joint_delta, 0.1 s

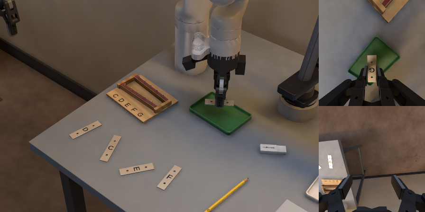R joints -13 30 27 86 -14 68 -137, 484 -577 219, 0 0 -100, 0 -100 0, 85. L joints 70 40 -11 100 11 41 143, 163 -128 66, 0 0 -100, -76 -65 0, 19. Camera 969 524 925, -51 -56 -66, -73 69 -1

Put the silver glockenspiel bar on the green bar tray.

L499508497502503498504481
